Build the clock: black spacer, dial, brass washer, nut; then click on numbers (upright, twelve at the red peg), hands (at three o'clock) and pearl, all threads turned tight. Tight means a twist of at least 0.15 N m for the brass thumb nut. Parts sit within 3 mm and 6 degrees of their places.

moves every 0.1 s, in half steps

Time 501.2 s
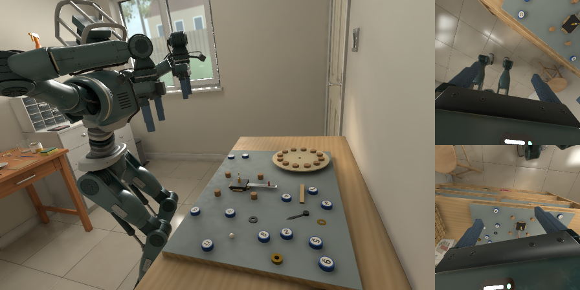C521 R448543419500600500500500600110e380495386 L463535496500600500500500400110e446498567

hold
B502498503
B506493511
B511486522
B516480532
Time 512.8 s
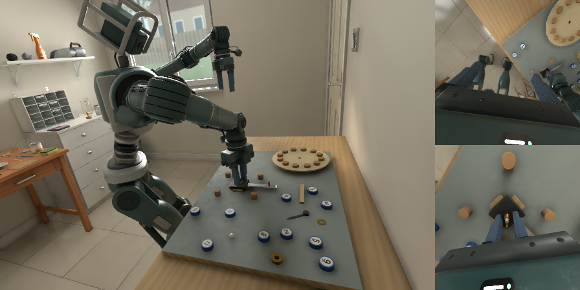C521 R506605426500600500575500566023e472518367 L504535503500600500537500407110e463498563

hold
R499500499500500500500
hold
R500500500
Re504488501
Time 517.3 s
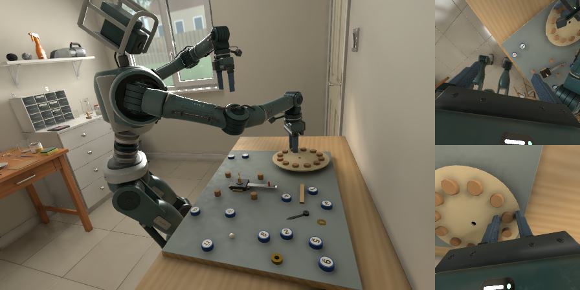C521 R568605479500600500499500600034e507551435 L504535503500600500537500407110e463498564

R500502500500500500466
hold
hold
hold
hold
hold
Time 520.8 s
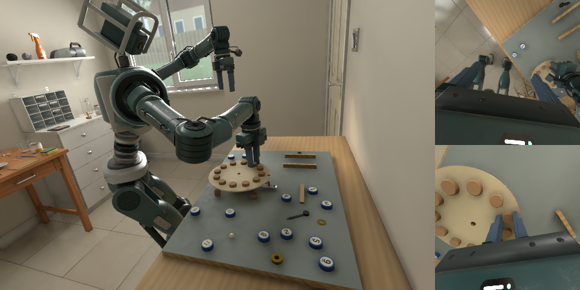C521 R520597440500600500575500566023e481545376 L504535503500600500537500407110e463498563

R500516500
R500508500
hold
R500500500
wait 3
R500500500
R500502500
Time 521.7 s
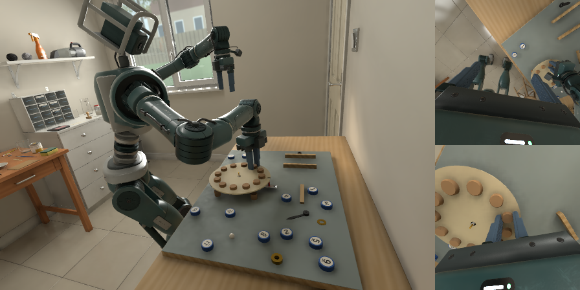C521 R520599440500600500575500566023e480546376 L504535503500600500537500407110e463499563

R500506500499500501500
R499508499
R499506499
hold
hold
R500504500
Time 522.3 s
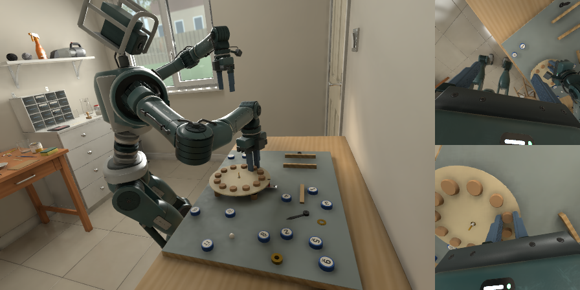C521 R520600440500600500575500566023e480546376 L504535503500600500537500407110e463499563

R500508500
R500512500
R500510500
R500508500
R500506500
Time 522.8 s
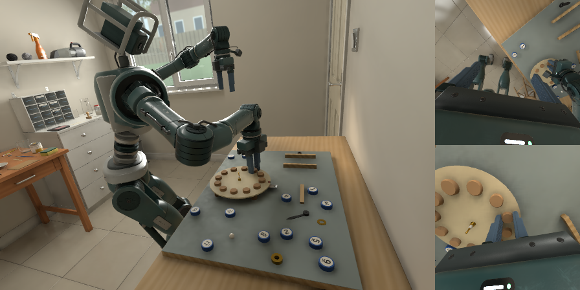C521 R520603440500600500575500566023e480547377 L504535503500600500537500407110e463499563

hold
hold
R500500500500500500512
hold
hold
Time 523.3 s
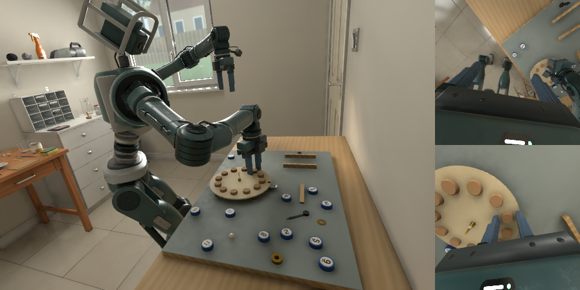C521 R520603440500600500575500566035e480547377 L504535503500600500537500407110e463499563

hold
R500498500
R500482500
R504466493500500500496
R519472465
R533490434
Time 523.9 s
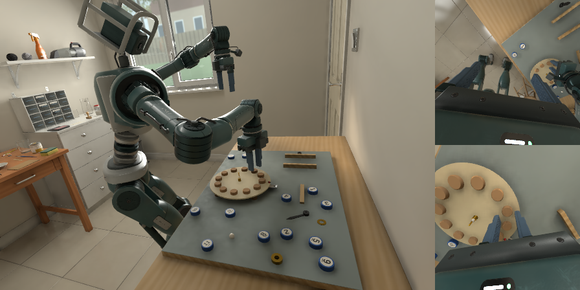C521 R522598437500600500575500566031e479544375 L504535503500600500537500407110e463499563

R545500408
R552500396
R553500391
R555500393
R556500392
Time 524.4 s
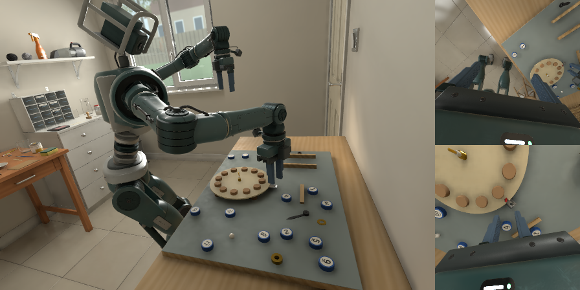C521 R535598410500600500575500566031e473535369 L504535503500600500537500407110e463499563

R555500390
R555502393
R554504396
R549512404
R543520415
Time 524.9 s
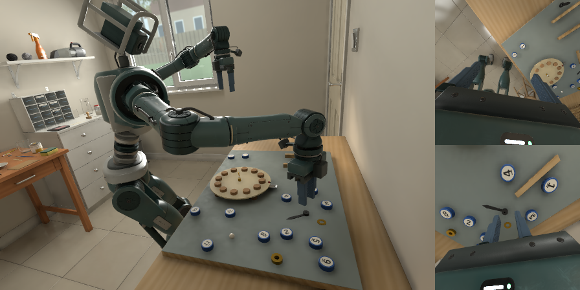C521 R550600381500600500575500566031e476537371 L504535503500600500537500407110e463499563

R530518442
R516512470
R507504490
hold
hold
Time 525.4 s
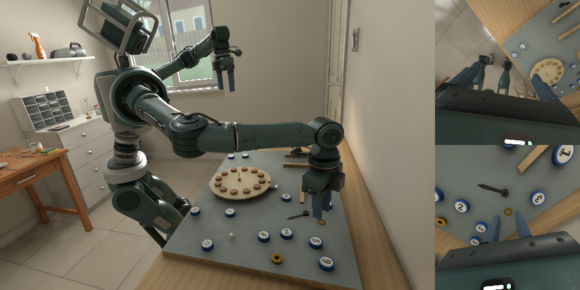C521 R554602373500600500575500566031e479540374 L504535503500600500537500407110e463498563

hold
hold
R501518499
R503534497
R503536500
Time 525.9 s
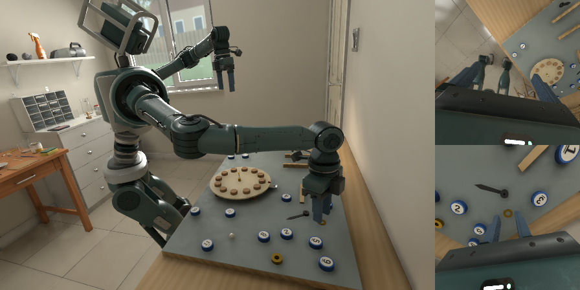C521 R554606373500600500575500566031e480542375 L504535503500600500537500407110e463499563

R503524500
R500514500
R499506499
hold
hold
R500504500499500501469
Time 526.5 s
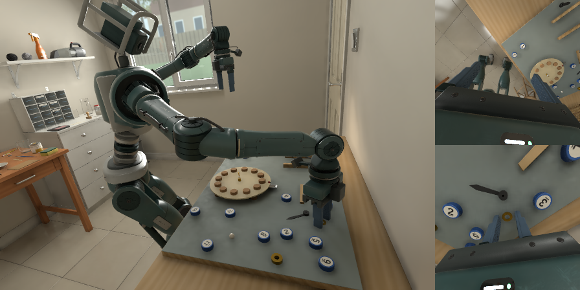C521 R555609373501600500575499566031e480543375 L504535503500600500537500407110e463498563

hold
hold
hold
hold
hold
hold
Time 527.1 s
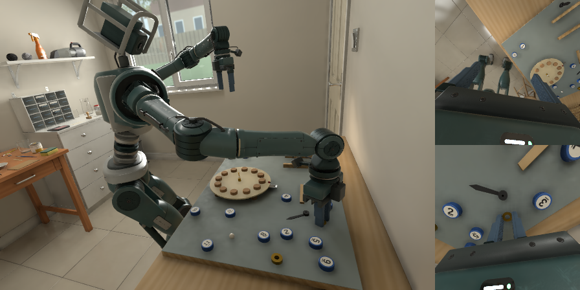C521 R555609373500600500575500566019e481543375 L504535503500600500537500407110e463499563

hold
R499482499
R496460501
R484442518
R466438539
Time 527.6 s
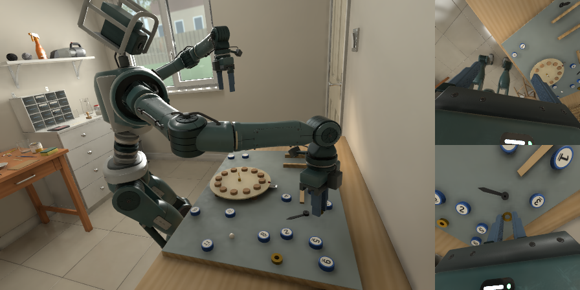C521 R552600375500600499575500566019e479540373 L504535503500600500537500407110e463499563

R444444560
R426456581
R416476591
R413492594
R416500594
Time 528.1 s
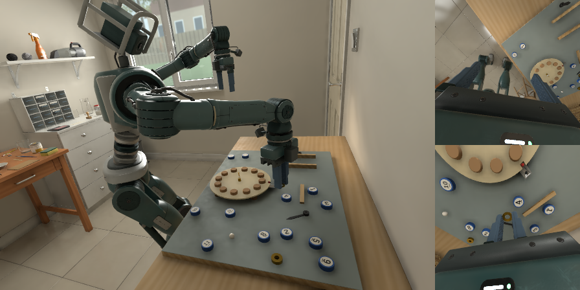C521 R532592398500600498575501566019e467525364 L504535503500600500537500407110e463499563

R417502593
R417502593
R417500593503500500500
R423500587
R433500574
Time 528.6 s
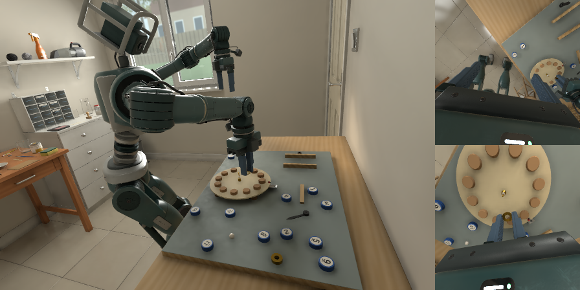C521 R510592421500600499575500566019e465521364 L504535503500600500537500407110e463499563

R456502552
R477502528
R490502513
hold
hold
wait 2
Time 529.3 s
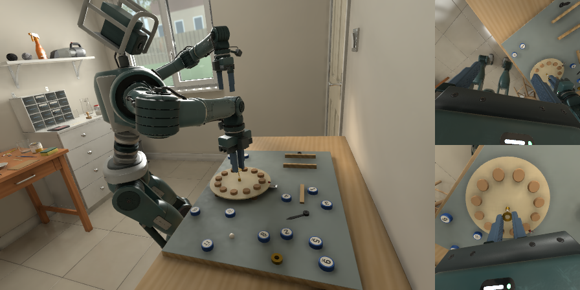C521 R506593427500600500575500566019e467524364 L504535503500600500537500407110e463498563

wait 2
R499508499
R499518499
R500524500
R500524500
R500524500
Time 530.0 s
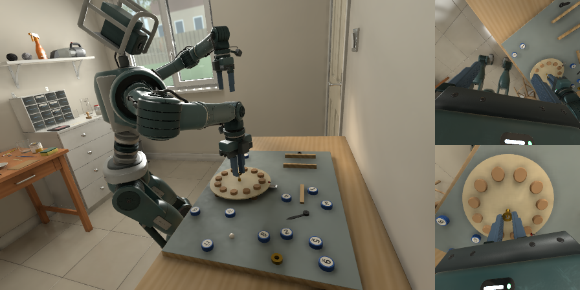C521 R506597427500600500575500566019e467526364 L504535503500600500537500407110e463499563

R500522500
R500518500
R500514500
R500508500
hold
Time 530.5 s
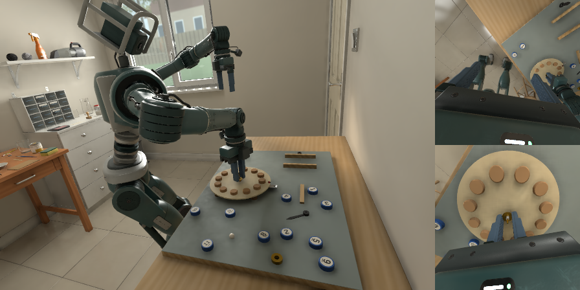C521 R506601427500600500575500566019e468527365 L504535503500600500537500407110e463499563

hold
R500508500
R500514500
R500512500
hold
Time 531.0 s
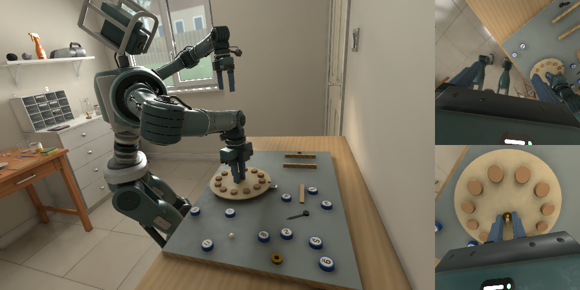C521 R506603427500600500575500566019e468528365 L504535503500600500537500407110e463498563

hold
R500502500500500500512
hold
hold
hold
R500498500
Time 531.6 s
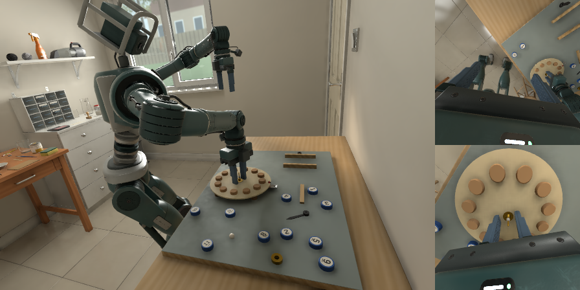C521 R506603427500600500575500566031e468528365 L504535503500600500537500407110e463499563

R500476500
R501452499500500500503
R501446490
R504454476
R510474445
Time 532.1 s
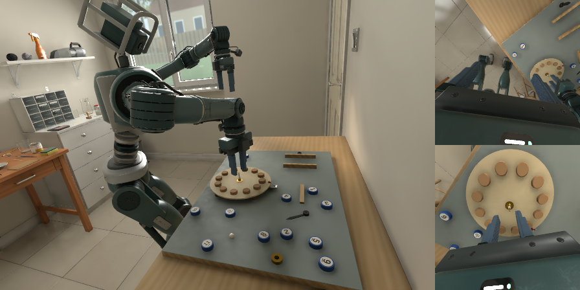C521 R506593423500600500575500566034e465521364 L504535503500600500537500407110e463499563

R515490415500502500500
R516498400e452428494
R518500395
R519500394
R518500395
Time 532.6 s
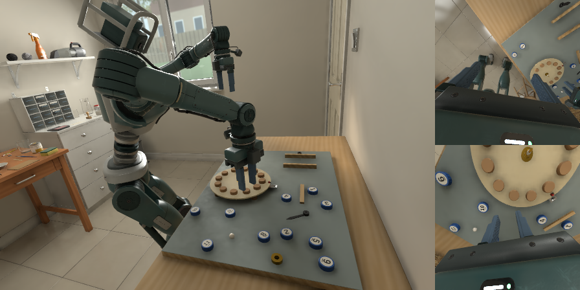C521 R511592396500600500576500565034e454504362 L504535503500600500537500407110e463498563

R516500397
R518500395
R516504397
R516512397
R516528397
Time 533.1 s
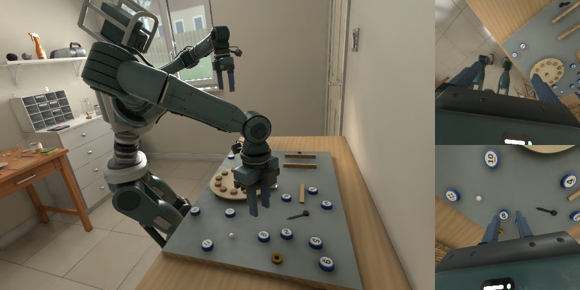C521 R516594368500600500576500565034e450501362 L504535503500600500537500407110e463498563

R518542398
R516540405
R515530418
R509518446
R503510472
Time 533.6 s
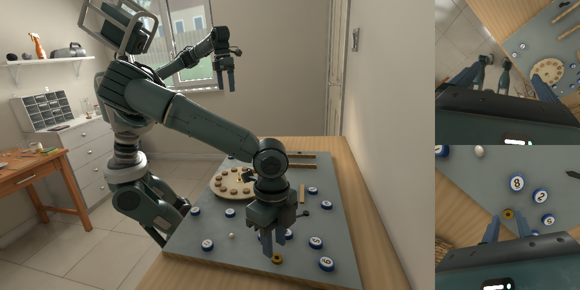C521 R519602348500600501576500565034e455509361 L504535503500600500537500407110e463498563

R503504489
hold
hold
hold
hold
R503516503499498501500
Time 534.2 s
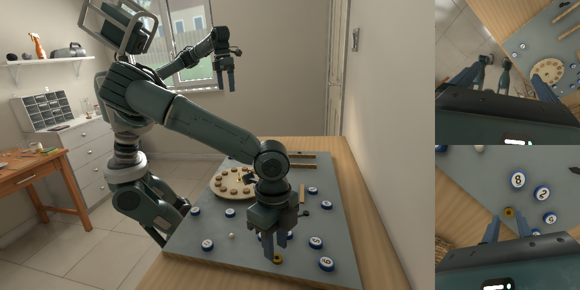C521 R519603347500600500576500566034e456510361 L504535503500600500537500407110e463498563

R504530504
R503532503
R500524500
R500516500
hold
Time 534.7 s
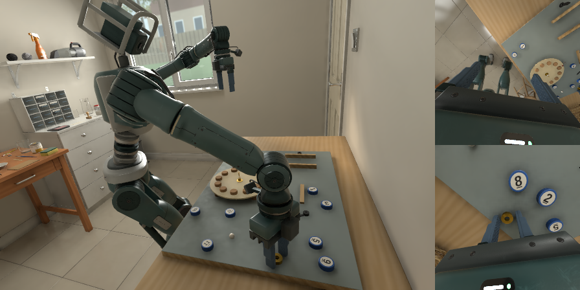C521 R520609347500600500575500566034e459514362 L504535503500600500536500407110e463498563

hold
R499500501500500500466
hold
R499500499
hold
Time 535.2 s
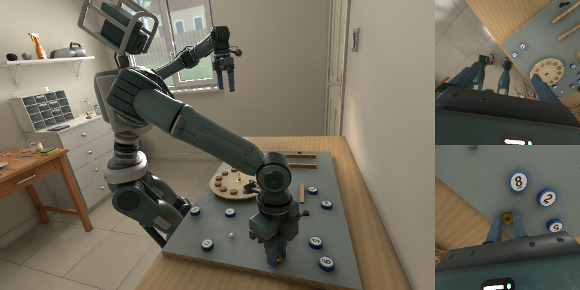C521 R520609347500600500575500566022e458514362 L504535503500600500537500407110e463498563

hold
hold
R500480500
R499458504500498500500
R497442523500488500500
R493438549500476500500
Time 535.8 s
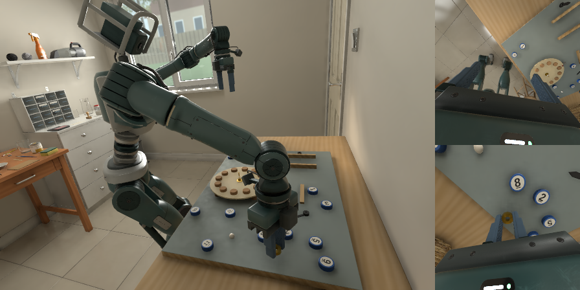C521 R519602349500600499573501569022e456509362 L504535503500600500537500407110e463498563

R487444578500460500500e466464500
R482454602501446501500
R481476614501440501500
R479494616501440501500
R479502616503440500500
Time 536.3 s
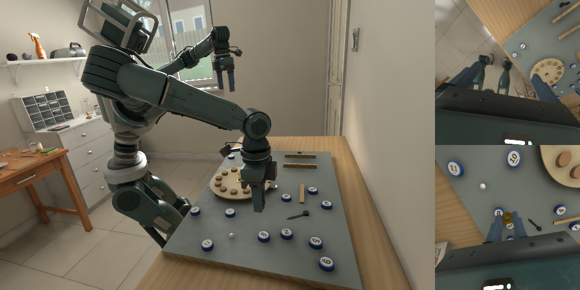C521 R515592375500600499533501594022e450502362 L504535503500600500537500407110e463499563

R479500616501440501500
R479500616501440501500
R479502616501440501500
R479502616501440501500
R479500613501440501500
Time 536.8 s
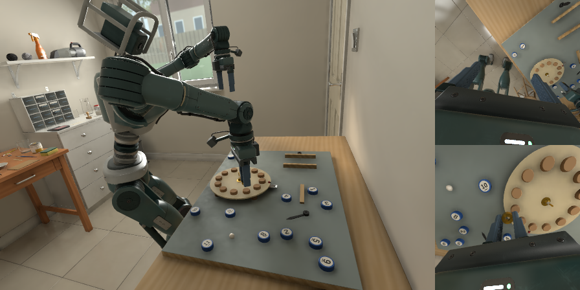C521 R509592406500600499477501597022e456508362 L504535503500600500537500407110e463499563

R482500605500444500500
R484500592500452500500
R488500562503468500500
R494498534503484500500
R498498513500494500500
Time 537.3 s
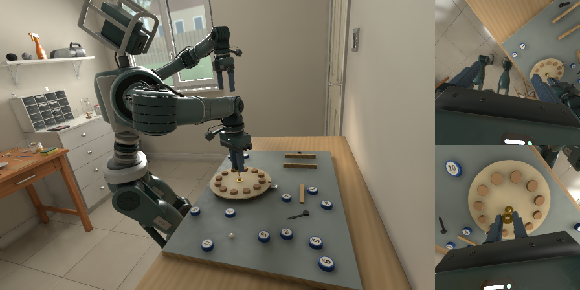C521 R505592426500600500443500582022e466523364 L504535503500600500536500407110e463499563

hold
R500500500
R500500500500500500500
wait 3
R501502499
R503506500
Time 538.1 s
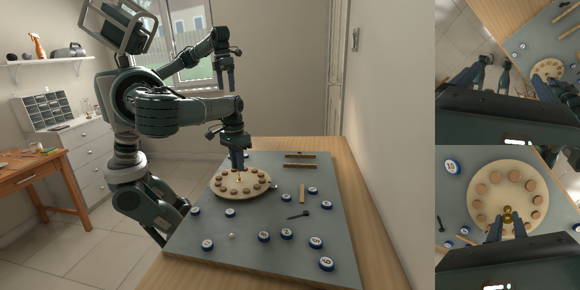C521 R505592427500600499443501582022e467524364 L504535503500600500537500407110e463499563

R501514501
R501522501
R500524500
R500524500
R500524500
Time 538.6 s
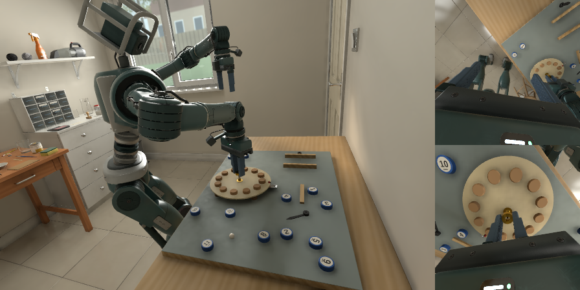C521 R506597427500600499443501582022e468526365 L504535503500600500537500407110e463499563

R500522500
R500518500
R499514501
R500508500
hold
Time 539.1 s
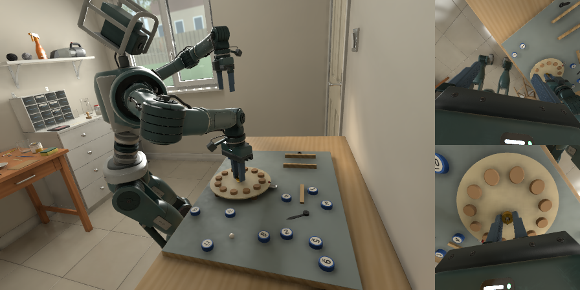C521 R506602427500600500443500582022e468528365 L504535503500600500537500407110e463499563

hold
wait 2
R500502500
R500506500500506500500
R501506499500544500500
R500506500499586499500
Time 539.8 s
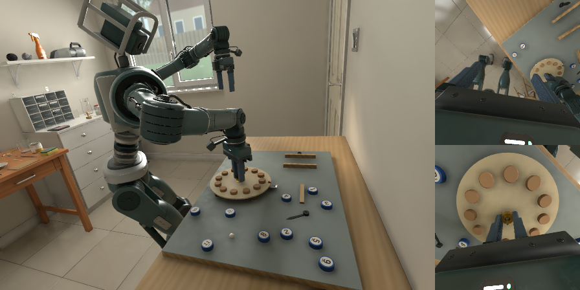C521 R506602427500600500462500592022e468528365 L504535503500600500537500407110e463499563

R500506500499608499500
R500506500500610500500
R500506500500610500500
R501506499499610499500
R501506499499610499500
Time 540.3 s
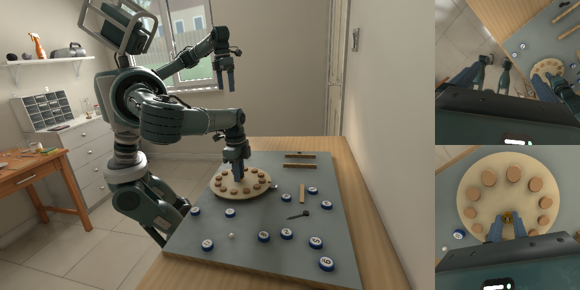C521 R506602427500600500558500582022e468528365 L504535503500600500537500407110e463499563

R501506499500606500500
R501506499500582500500
R501506499499556499500
R501506499499540499500
R501506499500538500500
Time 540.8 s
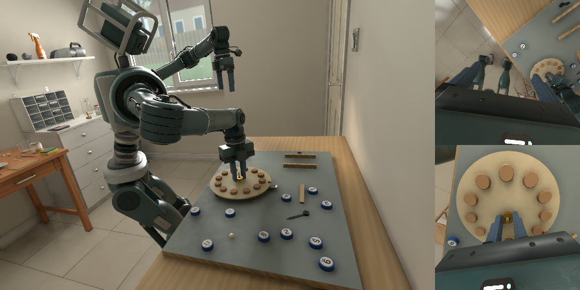C521 R506602427500600500594500535022e468528365 L504535503500600500537500407110e463499563

R501506499500538500500
R501506499500542500500
R501506499500566500500
R501506499500594500500
R501506499499608499500
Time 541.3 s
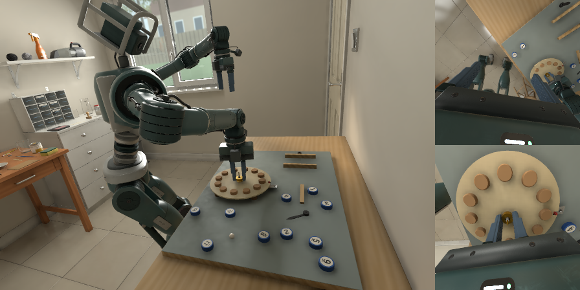C521 R506602427500600500597500474022e468528365 L504535503500600500537500407110e463499563

R501506499499610499500
R501506499500610500500
R501506499500612500500
R501506499500612500500
R501506499500612500500
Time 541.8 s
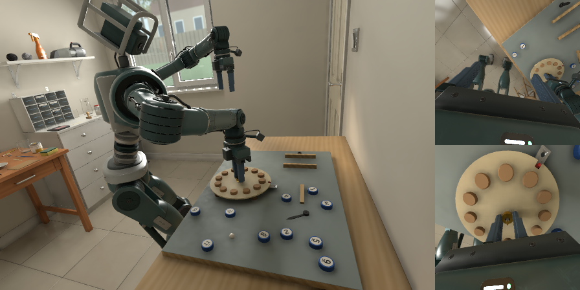C521 R506602427500600501529501404022e468528365 L504535503500600500537500407110e463499563

R501506499499612499500
R501506499497610500500
R500506500500610500500
R499506499500612500500
R499506499500610500500
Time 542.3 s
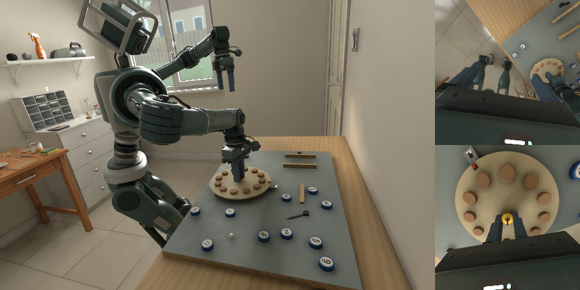C521 R506602427500600500434500425022e468528365 L504535503500600500537500407110e463499563

R500506500500612500500
R500506500499610501500
R500506500500604500500
R500506500500566500500
R500506500500526500500
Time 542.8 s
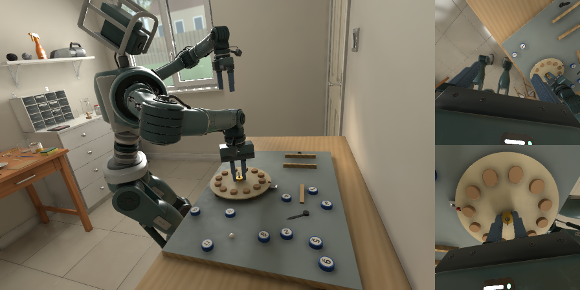C521 R506602427500600500400500494022e468528365 L504535503500600500537500407110e463499563

hold
hold
R500500500
hold
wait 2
R500500500500500500511
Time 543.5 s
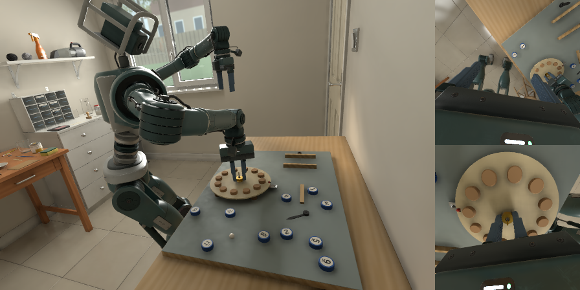C521 R506602427500600500400500495022e468528365 L504535503500600500537500407110e463499563

hold
hold
hold
R500500500500496500500
R500498500500464500500
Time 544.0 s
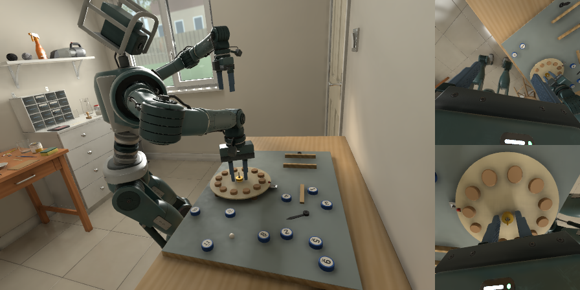C521 R506602427500600500400500494033e468528365 L504535503500600500537500407110e463499563

R500496500500420500500
R500496500500396500500
R500498500500390500500
R500500500500390500500
R500500500500388500500
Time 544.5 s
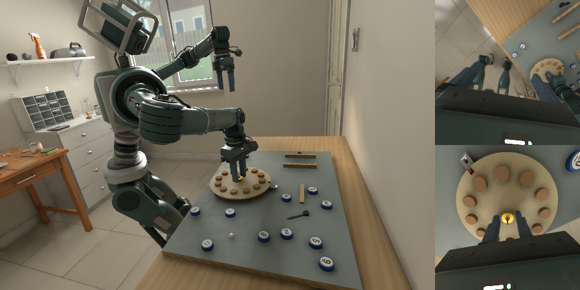C521 R506601427500600500442500419033e468528365 L504535503500600500537500407110e463499563

R500500500500388500500
R500500500500390500500
R500500500500390500500
R500500500500390500500
R500500500500388500500
